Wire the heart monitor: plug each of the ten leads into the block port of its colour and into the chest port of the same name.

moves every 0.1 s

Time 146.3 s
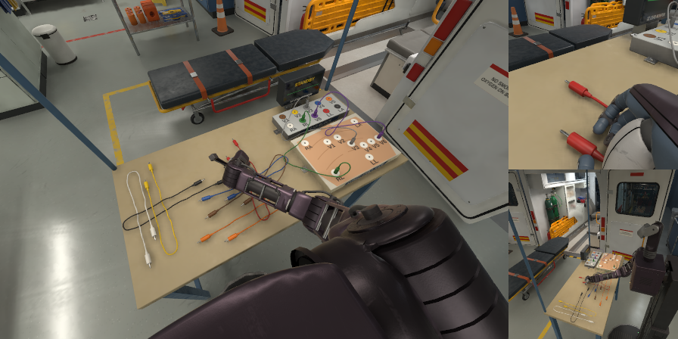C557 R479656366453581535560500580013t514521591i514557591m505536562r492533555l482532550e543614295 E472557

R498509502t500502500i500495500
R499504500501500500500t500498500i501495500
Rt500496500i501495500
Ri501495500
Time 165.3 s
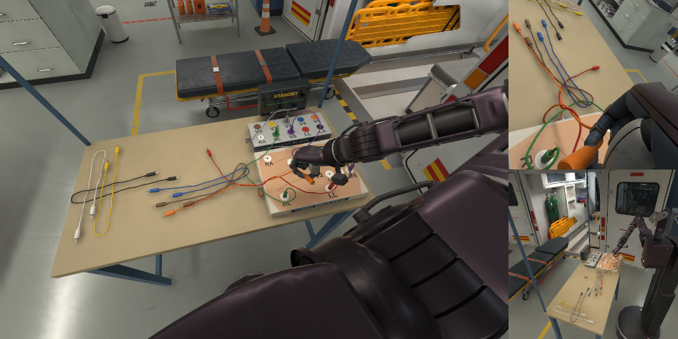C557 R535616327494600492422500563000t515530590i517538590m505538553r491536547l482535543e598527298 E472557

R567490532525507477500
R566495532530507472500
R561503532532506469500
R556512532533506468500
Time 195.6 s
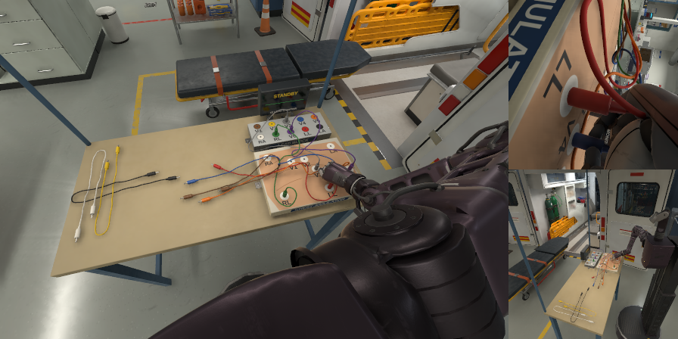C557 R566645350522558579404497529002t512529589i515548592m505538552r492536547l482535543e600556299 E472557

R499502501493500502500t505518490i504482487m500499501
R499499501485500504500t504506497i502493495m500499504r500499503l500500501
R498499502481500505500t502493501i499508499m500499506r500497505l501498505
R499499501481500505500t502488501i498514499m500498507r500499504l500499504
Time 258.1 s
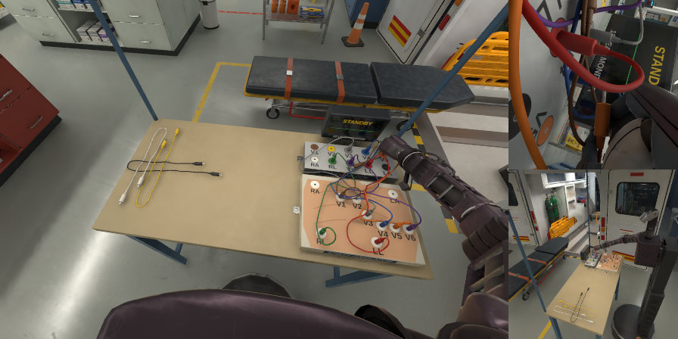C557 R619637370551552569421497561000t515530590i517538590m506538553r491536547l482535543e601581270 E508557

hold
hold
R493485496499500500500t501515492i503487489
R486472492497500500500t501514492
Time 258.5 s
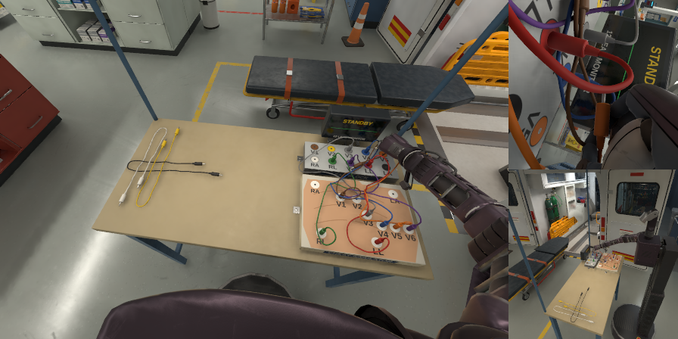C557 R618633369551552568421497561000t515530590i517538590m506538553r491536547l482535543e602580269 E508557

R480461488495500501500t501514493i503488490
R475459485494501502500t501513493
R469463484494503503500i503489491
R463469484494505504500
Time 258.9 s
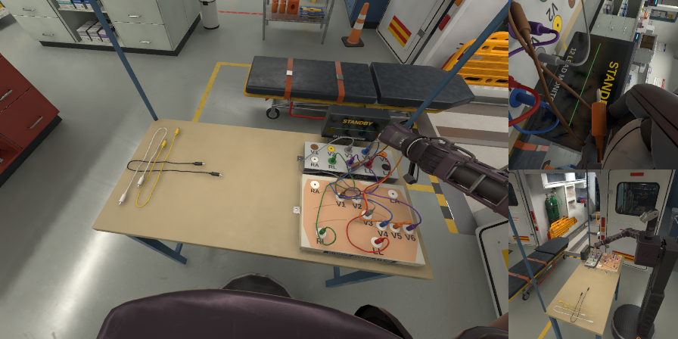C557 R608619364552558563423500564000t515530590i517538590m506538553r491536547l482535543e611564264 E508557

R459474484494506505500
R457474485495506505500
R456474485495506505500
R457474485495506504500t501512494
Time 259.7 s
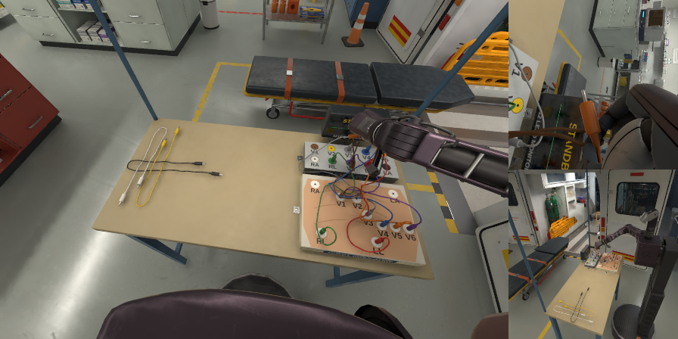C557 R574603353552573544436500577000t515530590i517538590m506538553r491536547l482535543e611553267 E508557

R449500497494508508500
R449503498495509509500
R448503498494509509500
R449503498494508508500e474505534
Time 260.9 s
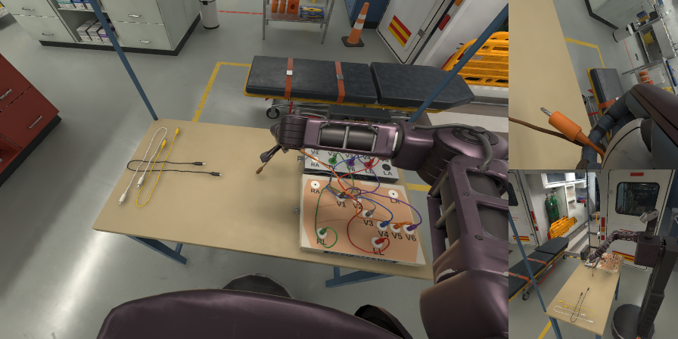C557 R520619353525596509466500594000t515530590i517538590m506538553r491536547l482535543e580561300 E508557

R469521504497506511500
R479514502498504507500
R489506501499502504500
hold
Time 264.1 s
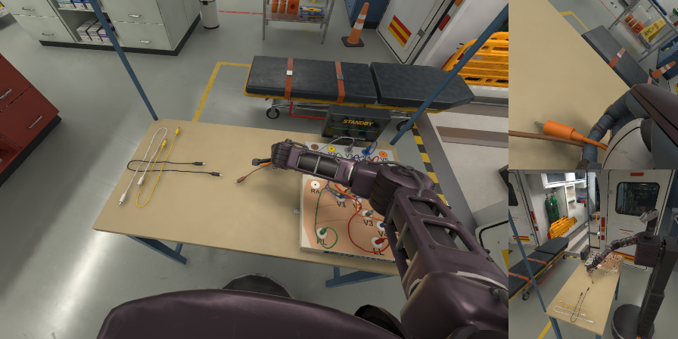C557 R519650360501600500505500600000t515530590i517539590m506538553r491536547l482535543e569584297 E508557

Rt498483506i497528507m500499507r501497505l501497504
Rt498474506i496534506m499499507r501498507l500499503
Rt499477503i497529502m499500506l500500502
Rt499488500i499513499l500500501
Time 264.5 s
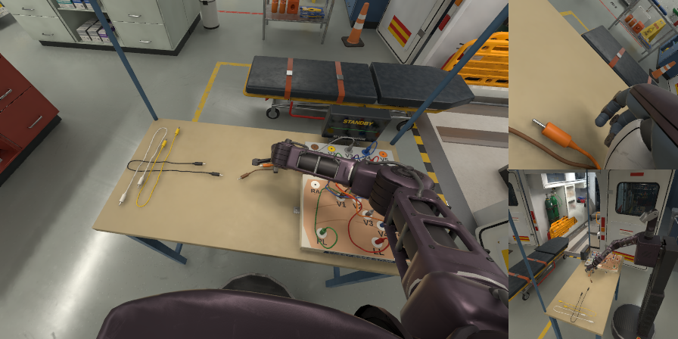C557 R519650360501600500505500600037t513506596i513573597m505537562r492534554l482533547e569584297 E508557

Rl500500501
Rl500500501
Ri500499500l500500501
Rl500500502
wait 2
R499499499
R499498499
R499495499
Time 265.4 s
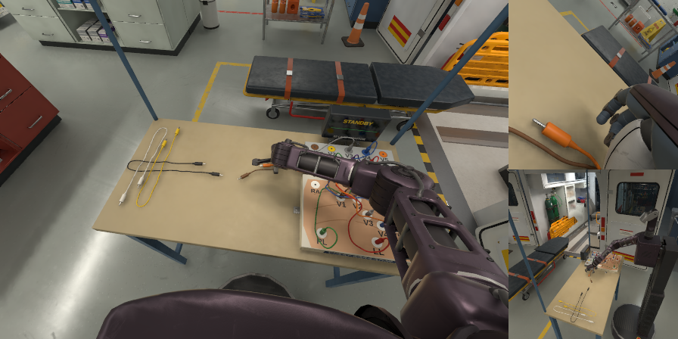C557 R519650360501600500505500600039t512504596i513574596m505537562r492534555l482533550e569584297 E508557

R499492500
R499487500
R499481500
R499473499
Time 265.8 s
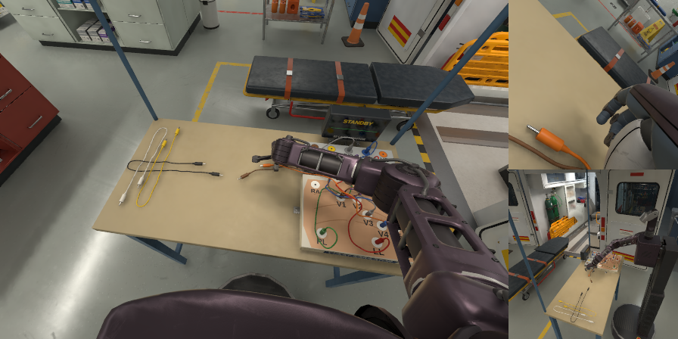C557 R519645360500600501505499600039t512504596i513574596m505537562r492534555l482533550e571582297 E508557

R499467499
R499470499e508483505
R499483499
R499494499
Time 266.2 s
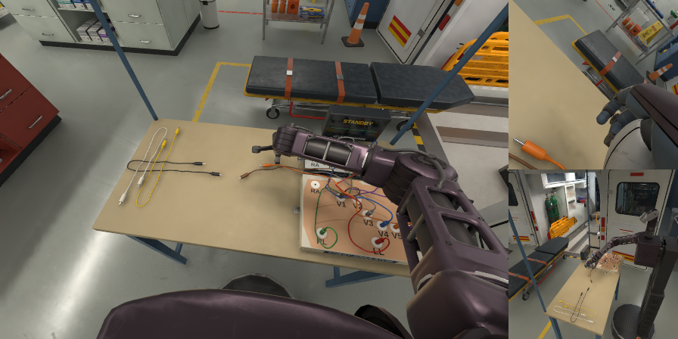C557 R519635360500600501505499600039t512504596i513574596m505537562r492534555l482533550e573576299 E508557

hold
hold
R499488500t500505495i500495495
R499474500500499501500
R499455500500496503500t500505496i500495496
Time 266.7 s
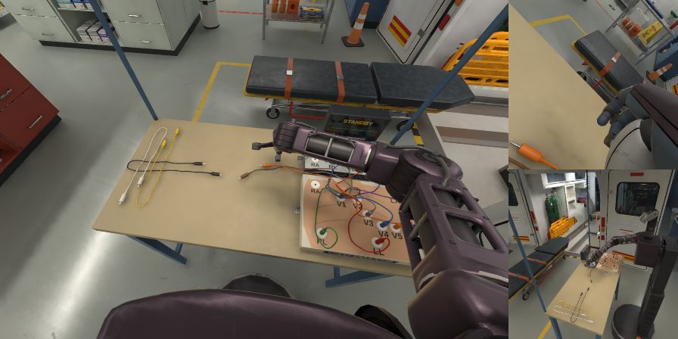C557 R519630360500600501505499600033t513508592i513570592m505537563r492534555l482533550e575574299 E508557

R499447499499491507500t500505499i500497500
R500457501498485516500t501514498i502488497m500500498r500500499l501500499
R501481502497480525500t500501500i500499500m500499500r500500501l501500500e529492484
R502518504496482530500i499503500
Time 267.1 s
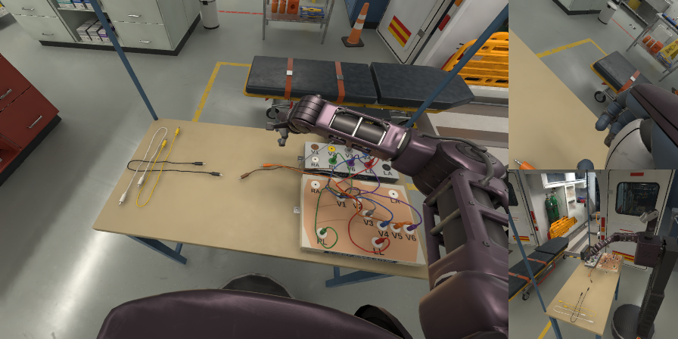C557 R519615360482598496487501599019t513518590i514561590m505537562r492534555l482533549e584568296 E508557

R501546504495487530500i499506501
R501561504496493525500t500497500
R500561503497497518500
R500556501498499512500
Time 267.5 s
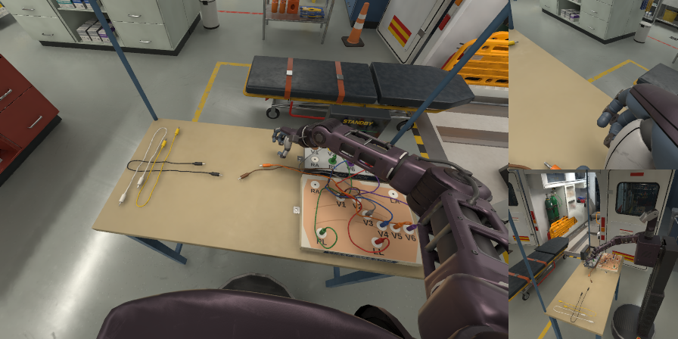C557 R519634362451586487474500597028t513512591i513567591m505536562r492534556l483533550e582580291 E508557

R499549500498500509500
R500537499499500506500
R499525499499500503500
R499512499500500501500
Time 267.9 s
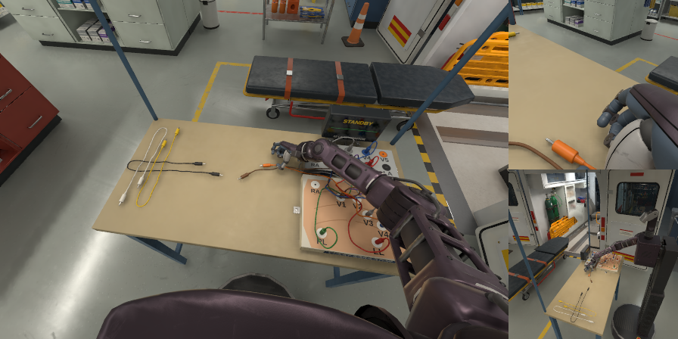C557 R519649362444581484474500596028t513511591i513567591m505536562r492534556l483533550e574591289 E508557

hold
hold
hold
R491503501500498499500t501505500i501495500
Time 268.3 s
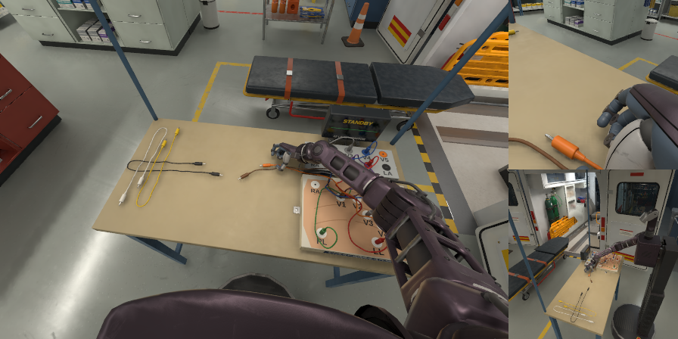C557 R518651362443581484474500596028t513512591i513567591m505536562r492534556l483533550e573592289 E508557

R483508502501497498500
R482511502t501505500i501495500
R488511501500499499500i500495500
R495507501i500495500
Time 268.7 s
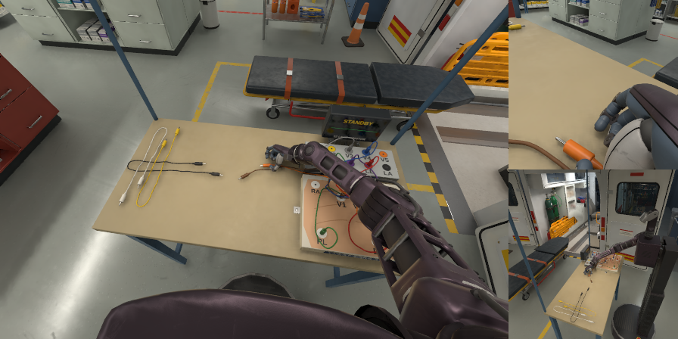C557 R513655363445582483471500596019t514517591i514560591m505536562r492534556l483533550e567593291 E508557

R498503501i500495500
R499503501t499496499i500495500
R499504501t499496500i500495500
R499504500i500495500
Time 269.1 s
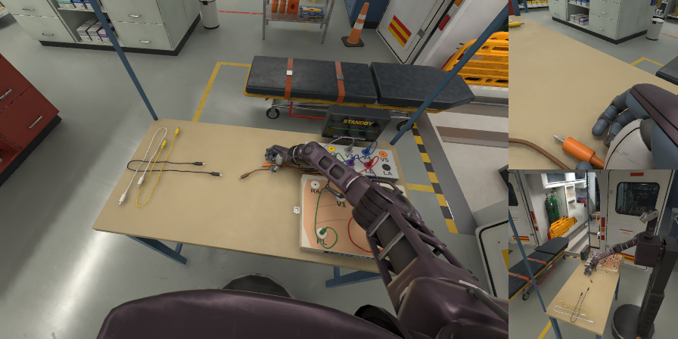C557 R513656363445582483471500596019t514514590i514555592m505536562r492534556l483533550e564594291 E508557

Rt500498500i501495500
Rt499499500i500495500m500501500
Ri501495500
Ri501495500
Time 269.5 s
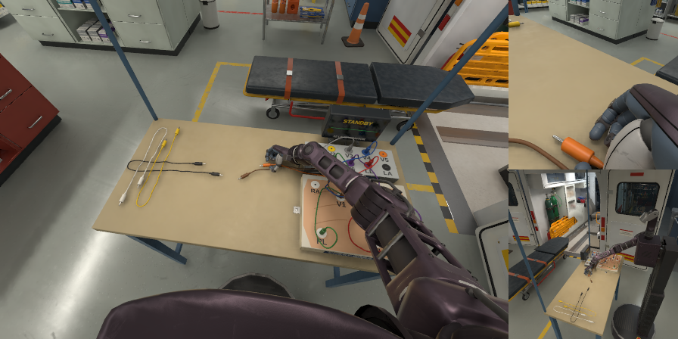C557 R513656363445582483471500596017t514514590i515549592m505537562r492534556l483533550e564594291 E508557

Ri501495500
Ri500495500
Ri500495499
Ri501495499
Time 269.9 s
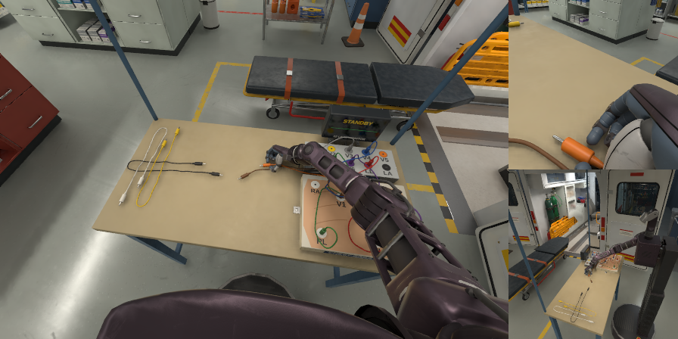C557 R513656363445582483471500596014t514514590i516543592m505537562r492534556l483533550e564594291 E508557

Ri501495498
Rt499500500i500500499
Rt499503500i500498499m500500499r499500499
Rt499501500m501500500r499500500
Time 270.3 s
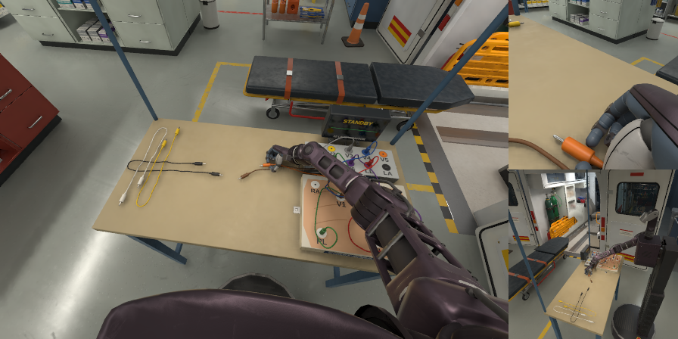C557 R513656363445582483471500596011t514515590i516540590m505537562r492534555l483533550e564594292 E508557

Rt500504500
Rt500504500m500500501
Rt500502500
Rt499505499i501494497m500500499r500500499
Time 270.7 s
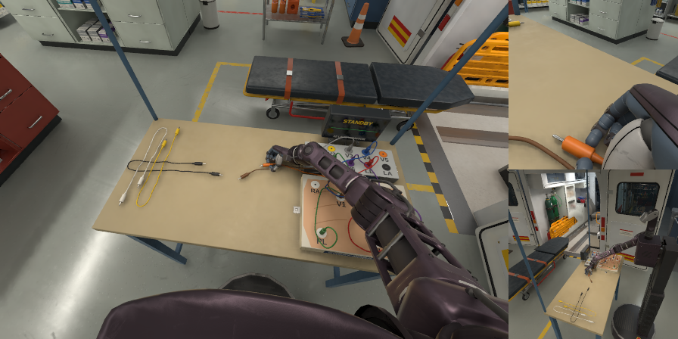C557 R513656363445582483471500596009t515517590i516540591m505537562r491534556l482533550e564594291 E508557

R499499499t500511497i502489492m500500497r500500497l500500498
R499496499t501517494i504485487
R499492499t501517493m500500497
R498487500t501513494i504485488m500500497r500500498l501500498
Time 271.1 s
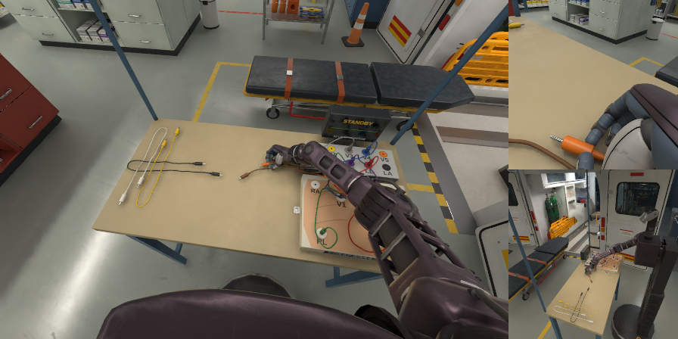C557 R513654363445582483471500596004t515523592i516542593m505537559r491534553l482533548e565594291 E508557

R499484500t500506496i503488491r500500498
Rt500505496i503489491m500500497r500500498l500500498
R499495499r500500498l500500498
Rt500504496m500500498r500500498
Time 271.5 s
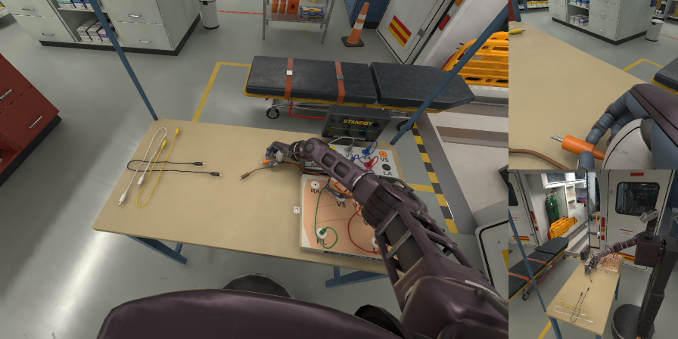C557 R513651363445582483471500596004t515524592i516543593m506537556r492534550l482533545e568592291 E508557

Rm500500498r500501498l500501498
hold
R499492499
R500482499m500501498r500501498l500501499e514488503
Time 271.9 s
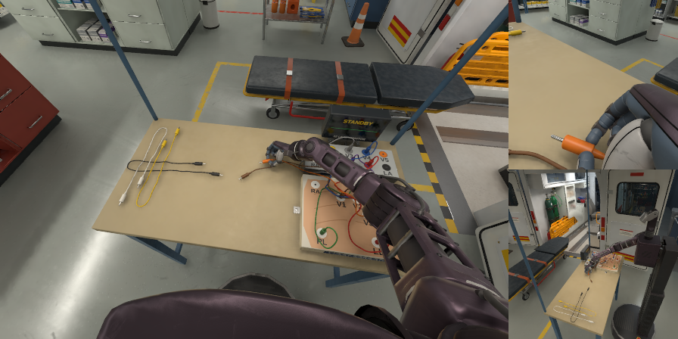C557 R513649363445582483471500596004t515523591i516543593m506537554r492535549l482534544e569591291 E508557

R505466500501498499500e523478504
R513453500501496498500
R524444501502494496500t500506496i503487490r500501499
R534444500502493495500t500508495i503485489
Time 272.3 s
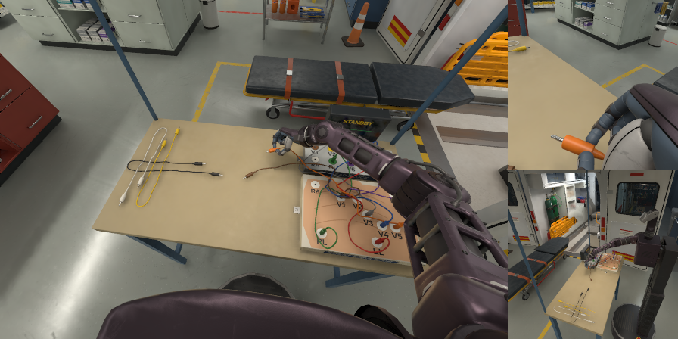C557 R520632364449584482466499594004t515524591i516543593m506538552r492536547l482535543e579582292 E508557

R546451501503492493500t501510494i504484487
R557461501504492491500t501512493i504482485
R566471502505492489500t501513492i505481483e524477492
R570479502505492488500e520480491
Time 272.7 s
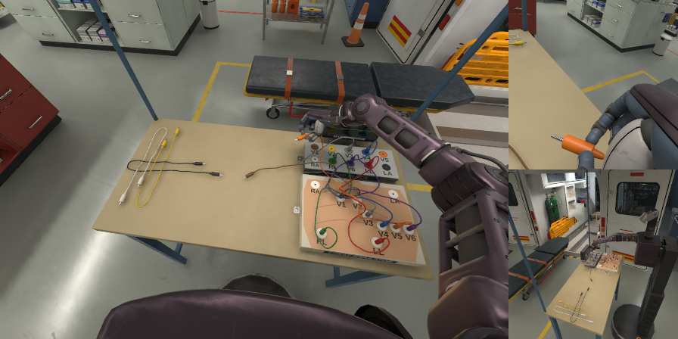C557 R543618365461591482456499590004t515524592i516543593m506538552r492536547l482535543e590572289 E508557

R572484502507492486500t500508494i503485488e518482491
R573487502510492483500t500504496i503488491e517484489
R573489501514492478500e519484486
R571491500517493473500
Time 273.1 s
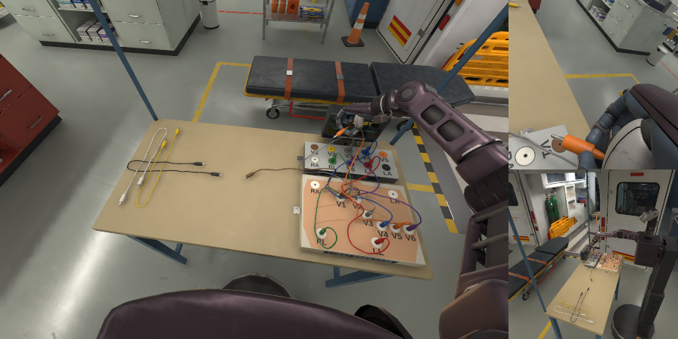C557 R572614366486599494447498585004t515524591i516543593m506538552r492536547l482535543e597565285 E508557

R572494499521493468500
R570496499524492466500
R568503499525492464500
R564509501526493463500
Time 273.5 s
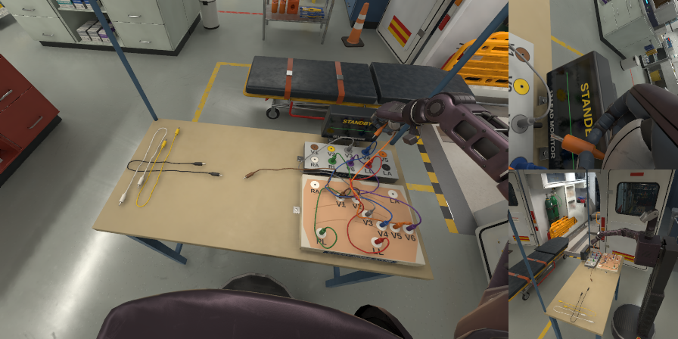C557 R602613367530592526438499578004t515524591i516543593m506538552r492536547l482535543e605563275 E508557

R554521502527495464500t500506496i503487491
R540532505527496467500t500508495i503486489
R525541505522496474500t500510494i504484487
R512545504515497483500t500512493i504483486
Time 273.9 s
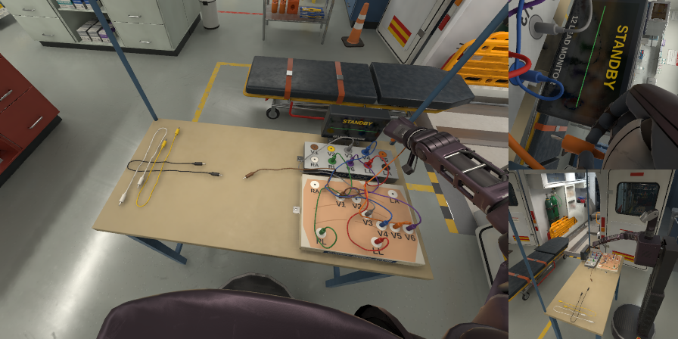C557 R618625370559561553433500574004t515524592i516543593m506538552r492536547l482535543e606572268 E508557

R505541501509499491500t501514492i505481484
R501534499t501515491i505481483
R499520499t501512493i504483486
Rt500507495i503487490
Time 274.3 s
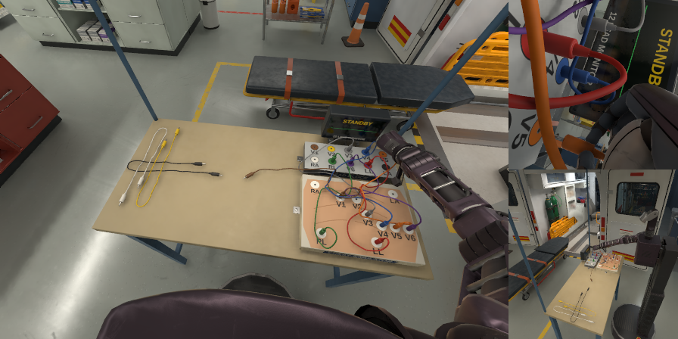C557 R619636370562554557432500574004t515524592i516543593m506538552r492536547l482535543e600583269 E508557

Rt500505496i503488491
hold
hold
R498499499500500499500
hold
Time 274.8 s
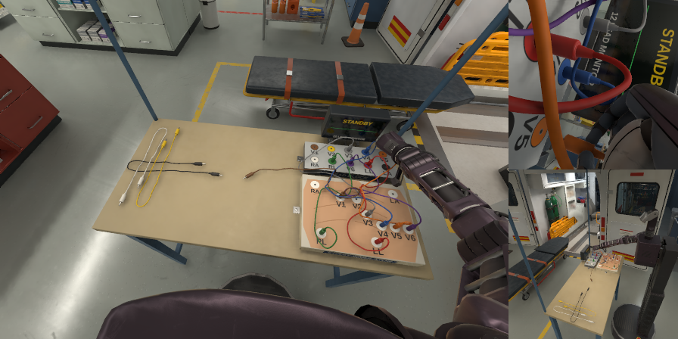C557 R619636370562554557433500574004t515524592i516543593m506538552r492536547l482535543e600583269 E508557

R498501499502500499500
R498505498506500498500
R499506497506500497500
R499504497504501498500
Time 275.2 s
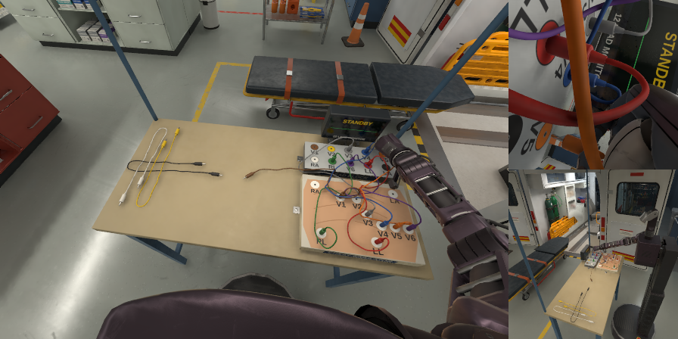C557 R619637370563550559432497574004t515524592i516543593m506538552r492536547l482535543e598588267 E508557

hold
hold
R499499499
R499499499499499500500
